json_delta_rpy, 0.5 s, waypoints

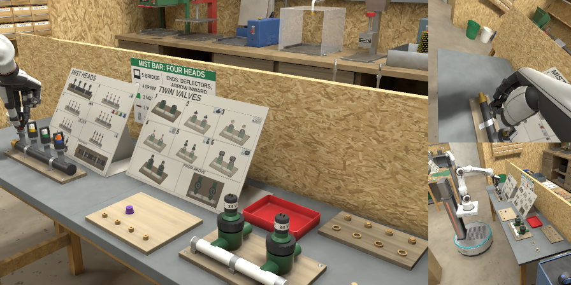R 498 302 128, 0 1 -100, 59 80 1, 21, tips 21 45 176, 34 86 178, 9 87 178, -15 61 79, -32 59 72. Base. Camera 95 -1225 581, 59 73 -35, 77 -63 0

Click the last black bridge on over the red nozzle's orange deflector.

{"arm": {"position": {"x": 0.0, "y": 0.0, "z": -10.0}, "rotation": {"roll": -0.3, "pitch": -0.1, "yaw": 1.1}, "grip": 0.04, "thumb": {"thumb_x": 1.0, "thumb_y": 20.2, "thumb_z": -6.0}, "index": {"index_x": -1.7, "index_y": -9.1, "index_z": -3.0}, "middle": {"middle_x": -0.5, "middle_y": -10.8, "middle_z": -4.8}, "ring": {"ring_x": 0.1, "ring_y": 0.0, "ring_z": 0.1}, "little": {"little_x": 0.9, "little_y": -0.1, "little_z": 0.4}}, "base": {"forward": 0.0, "left": 0.2, "turn_left": 0.0}}
